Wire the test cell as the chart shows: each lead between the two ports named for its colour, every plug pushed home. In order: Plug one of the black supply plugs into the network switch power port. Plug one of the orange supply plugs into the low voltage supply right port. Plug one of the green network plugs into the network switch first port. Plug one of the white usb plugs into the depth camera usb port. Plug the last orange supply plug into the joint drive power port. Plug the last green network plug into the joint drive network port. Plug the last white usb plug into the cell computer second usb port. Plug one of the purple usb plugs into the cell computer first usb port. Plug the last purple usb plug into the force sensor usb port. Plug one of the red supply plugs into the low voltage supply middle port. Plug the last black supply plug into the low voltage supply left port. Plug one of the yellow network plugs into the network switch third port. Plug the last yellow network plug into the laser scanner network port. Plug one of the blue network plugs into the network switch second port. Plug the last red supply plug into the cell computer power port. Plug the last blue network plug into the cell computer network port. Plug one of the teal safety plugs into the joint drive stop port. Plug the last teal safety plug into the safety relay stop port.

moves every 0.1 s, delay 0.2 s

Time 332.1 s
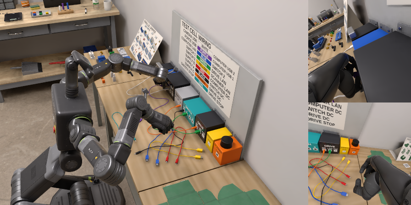C536 R512730518505597526599500483008t518530607i518564608m507543574r490541566l478539560e460713441 L519781689522597515537506407002t509465606i519440609m506455563r490457556l478458551e441722668

hold
hold
hold
hold
hold
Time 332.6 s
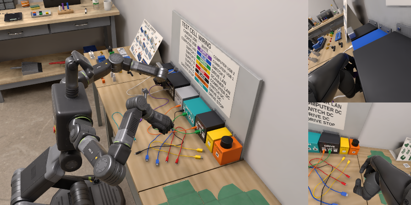C536 R512730518505597526599500483008t518530607i518564608m507543574r490541566l478539560e460713441 L519781689522597515537506407003t511466606i519440609m506455563r490457556l478458551e441722668

Lt510481488
hold
hold
hold
hold
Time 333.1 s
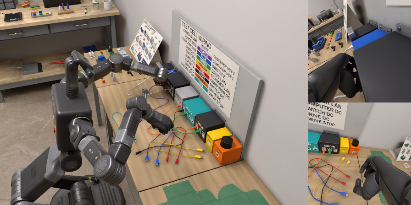C536 R512730518505597526599500483008t518530607i518564608m507543574r490541566l478539560e460713441 L519781689522597515537506407003t513466606i519440609m506455563r490457556l478458551e441722668

hold
hold
L501500501
L499500501
L496499500
L492499498
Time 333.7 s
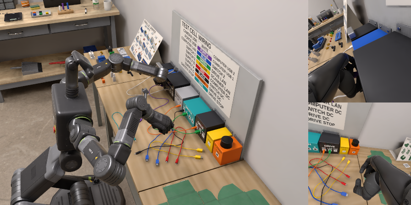C536 R512730518505597526599500483008t518530607i518564608m507543574r490541566l478539560e460713441 L519781689522596515537506407003t514466606i519440609m506455563r490457556l478458551e441722669

L488499496t508479487
L485498495
L486498496
L490498498
L495499499
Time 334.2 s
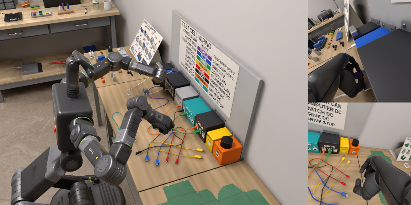C536 R512730518505597526599500483008t518530607i518564608m507543574r490541566l478539560e460713441 L515781687522596515537506407004t519467607i519441608m506455563r490457556l478458551e437721673

hold
hold
hold
L499500501500501498500
L500500501501503496500
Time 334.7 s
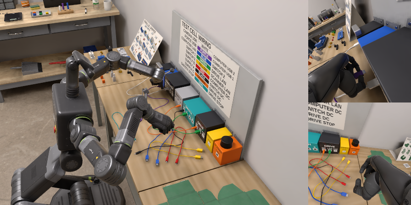C536 R512730519505597526599500483008t518530607i518564608m507543574r490541566l478539560e460713441 L513781687522596515537506407004t519467607i519441608m506455563r490457556l478458551e437721673

L501501502502505492500e489498509
L502501503503506488500
L502501503502507486500
L502501503502508486500
L502501503502506489500
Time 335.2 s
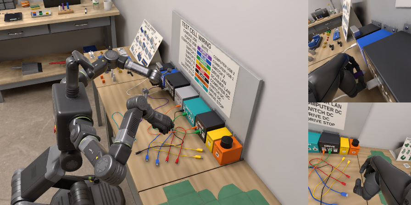C536 R512730518505597526599500483008t518530607i518564608m507543574r490541566l478539560e460713441 L515781688537592516530504405004t519467607i519441608m506455563r490457556l478458551e431721678

L501500502501504492500
Lt503478486i505521484
L499499500
hold
hold
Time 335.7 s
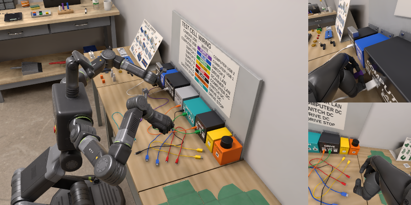C536 R512730519505597526599500483008t518530607i518564608m507543574r490541566l478539560e460713441 L516781688548586515524503403004t519467607i518441608m506455563r490457556l478458551e427722681

hold
L501499501500499503500
L503499502500499505500
L505499502500498506500
L505499502500498505500
L506499501
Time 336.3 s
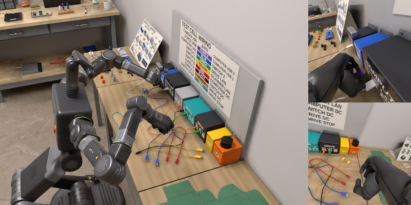C536 R512730519505597526599500483008t518530607i518564608m507543574r490541566l478539560e460713441 L517781689543589515526504403004t518467607i518441608m506455563r490457556l478458551e430722679

L505500502
hold
hold
hold
hold
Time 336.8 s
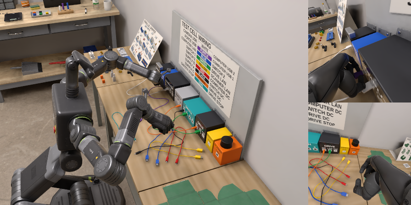C536 R512730519505597526599500483008t518530607i518564608m507543574r490541566l478539560e460713441 L519782689541590515527504404004t519467607i518441608m506455563r490457556l478458551e432722678

L501499500499500499500
L501499501497500499500e498498501
L501499501495500498500e497497502
L501499501495500498500
L501499500496500498500t502478486i505521485
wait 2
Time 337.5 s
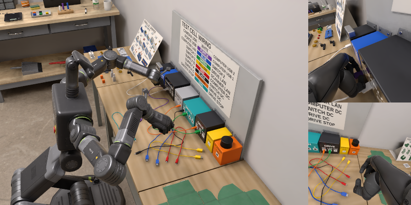C536 R512730519505597526599500483008t518530607i518564608m507543574r490541566l478539560e460713441 L519782689543590510527498404004t519467607i518441608m506455563r490457556l478458551e431722679

L501498500499500499500
hold
hold
L501499500501501500500
L501498500503501501500
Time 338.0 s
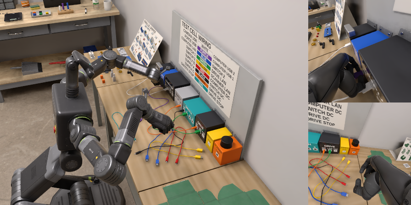C536 R512730519505597526599500483008t518530607i518564608m507543574r490541566l478539560e460713441 L519782689543590508527496404004t518467607i518441608m506455563r490457556l478458551e430722679

L501498499505500501500
L501498499506500502500
L501498499507500502500
L501498499508500502500
L501499499507500502500
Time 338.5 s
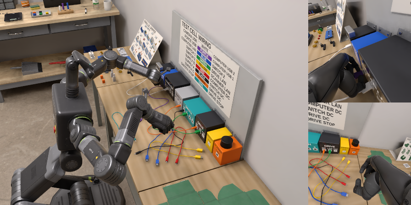C536 R512730519505597526599500483008t518530607i518564608m507543574r490541566l478539560e460713441 L519782689541590514527503404004t518467607i518441608m506455563r490457556l478458551e432722677

L501499499506500502500
L501499499504500501500
hold
hold
L501500500501501500500
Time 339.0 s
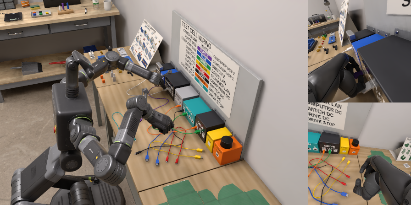C536 R512730519505597526599500483008t518530607i518564608m507543574r490541566l478539560e460713441 L519781690538590522527512404004t518467607i518441608m506455563r490457556l478458551e434722676

hold
L501499500501500500500
hold
hold
hold
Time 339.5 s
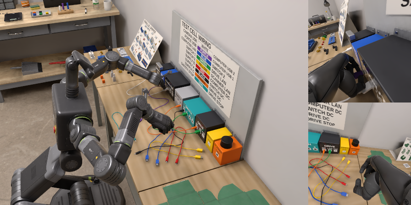C536 R512730519505597526599500483008t518530607i518564608m507543574r490541566l478539560e460713441 L519781690538590522526513404004t518467607i518441608m506455563r490457556l478458551e434722675

hold
Lt501478486
hold
hold
hold
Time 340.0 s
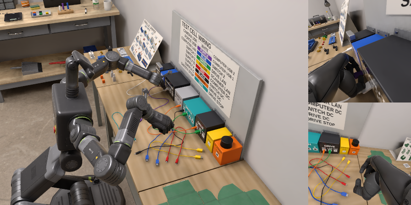C536 R512730519505597526599500483008t518530607i518564608m507543574r490541566l478539560e460713441 L519781690538590523527513404004t518467607i518441608m506455563r490457556l478458551e434722675

hold
hold
hold
hold
hold
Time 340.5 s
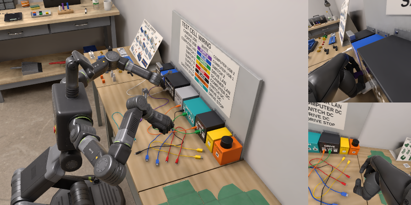C536 R512730519505597526599500483008t518530607i518564608m507543574r490541566l478539560e460713441 L519781690538590523527513404004t518467607i518441608m506455563r490457556l478458551e434722675

hold
hold
hold
hold
hold
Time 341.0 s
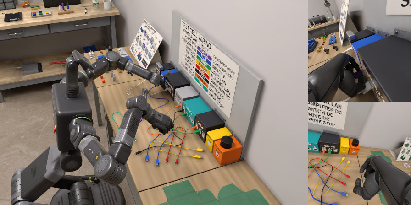C536 R512730519505597526599500483008t518530607i518564608m507543574r490541566l478539560e460713441 L519781690538590523527513404004t518467607i518441608m506455563r490457556l478458551e434722675

hold
hold
hold
hold
hold
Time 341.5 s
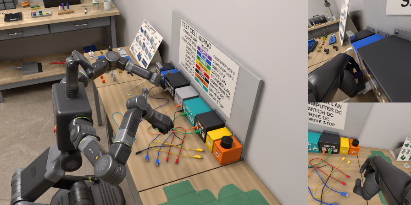C536 R512730519505597526599500483008t518530607i518564608m507543574r490541566l478539560e460713441 L519781690538590523527513404004t518467607i518441608m506455563r490457556l478458551e434722675

hold
hold
hold
hold
hold
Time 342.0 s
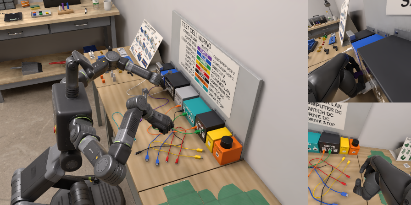C536 R512730519505597526599500483008t518530607i518564608m507543574r490541566l478539560e460713441 L519781690538590523527513404004t518467607i518441608m506455563r490457556l478458551e434722675

hold
hold
hold
hold
hold
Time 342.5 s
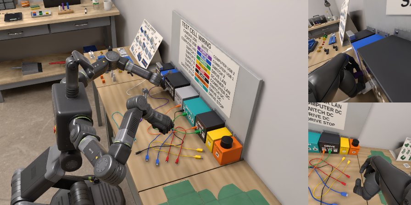C536 R512730519505597526599500483008t518530607i518564608m507543574r490541566l478539560e460713441 L519781690538590523527513404004t518467607i518441608m506455563r490457556l478458551e434722675

hold
hold
hold
hold
hold
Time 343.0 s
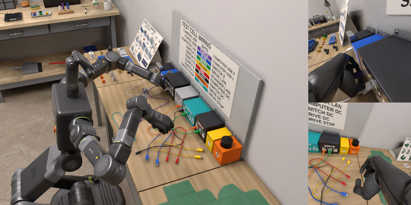C536 R512730519505597526599500483008t518530607i518564608m507543574r490541566l478539560e460713441 L519781690538590523527513404004t518467607i518441608m506455563r490457556l478458551e434722675

hold
Lt501478485
hold
hold
hold
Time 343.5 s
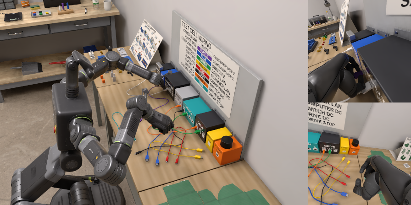C536 R512730519505597526599500483008t518530607i518564608m507543574r490541566l478539560e460713441 L519781690538590523527513404004t518467607i518441608m506455563r490457556l478458551e434722675

hold
hold
hold
hold
hold
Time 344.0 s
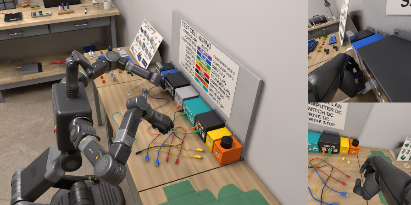C536 R512730519505597526599500483008t518530607i518564608m507543574r490541566l478539560e460713441 L519781690538590523527513404004t518467607i518441608m506455563r490457556l478458551e434722675

hold
hold
hold
hold
hold
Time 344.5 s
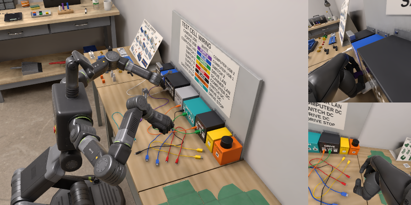C536 R512730519505597526599500483008t518530607i518564608m507543574r490541566l478539560e460713441 L519781690538590523527513404004t518467607i518441608m506455563r490457556l478458551e434722675

hold
hold
hold
L501500499499500499500
L501500499497500499500
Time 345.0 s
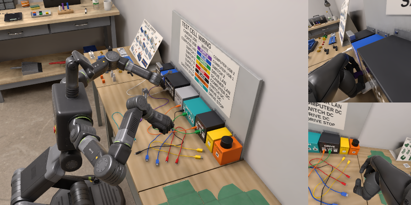C536 R512730519505597526599500483008t518530607i518564608m507543574r490541566l478539560e460713441 L519781690538590523527513404004t518467607i518441608m506455563r490457556l478458551e434722675

L501500499495501498500
L501500499494500497500
L502500499494500497500
L502500499494499497500
L503500499495498498500
